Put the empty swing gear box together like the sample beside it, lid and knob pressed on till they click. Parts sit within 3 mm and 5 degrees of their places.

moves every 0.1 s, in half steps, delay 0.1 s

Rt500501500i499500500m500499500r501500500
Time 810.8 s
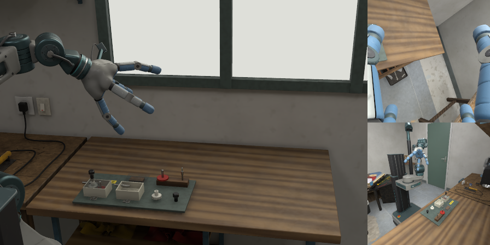C522 R464606551575561526538494408160t500407658i593500658m500593658r407500658e372579482

R502504504496494499500t500512500i488500500m500488500r512500500
R503510511489486498500
R504520520480476498500t500511499i489500499m500489499r511500499
R506528529473468497500t500511499i490500499m500490499r510500499
R506534538469460496500t500512500i489500500m500489500r511500500
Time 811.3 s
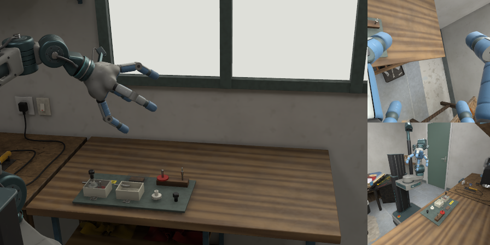C522 R465609554572563529549483415141t500420657i580500658m500580658r420500658e372579483

R507538544466456496500t500512500i488500500m500488500r512500500
R508540542466454496500t500513500i488500500m500488500r512500500
R507542544467450495500t500512500i488500500m500488500r512500500
R508542545470450492500t500512500i488500500m500488500r512500500
R508540545471450490500t500512500i488500500m500488500r512500500
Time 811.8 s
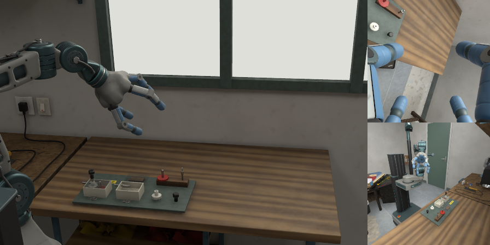C522 R467620565561571536577458452104t500440657i563500658m500563658r437500658e377579490

R507542544471448490500t500512500i488500500m500488500r512500500
R508542545473448492500t500512500i488500500m500488500r512500500
R508540545474448490500t500512500i488500500m500488500r512500500
R508540545475448489500t500512500i488500500m500488500r512500500
R507540544478448488500t500512500i488500500m500488500r512500500
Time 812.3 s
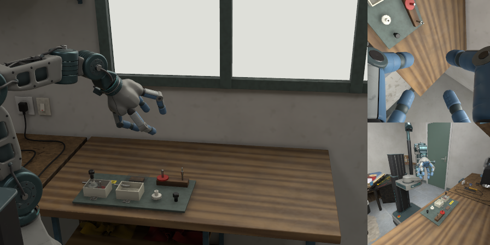C522 R469631578549576543583444504068t500459657i546500658m500546658r454500658e384578499

R508542545479446487500t500511500i487500500m500487500r513500500
R509542543481446485500t500505500i487500500m500487500r513500500
R509542543482446487500t500504500i494500500m500494500r506500500
R507542544484444485500t500501500
R508544542485444484500t500508497i491500496m500491496r509500496
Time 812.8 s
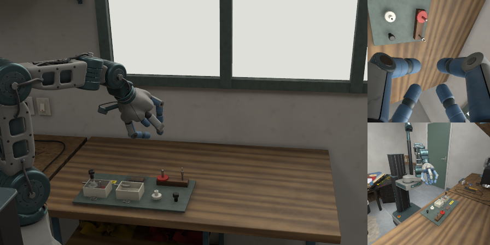C522 R471643590535580549561441553040t500471658i530500658m500530658r470500658e396577507

R508544542488444484500t500501499i497500499m500497499r503500499
R509544541488444484500t500506498i489500496m500489496r511500496
R508546539489444482500t500509497i485500494m500485494r515500494
R506548538491444484500t500511495i483500492m500483492r517500492
R506548538493444483500t500494503i508500504m500508504r492500504e552518538
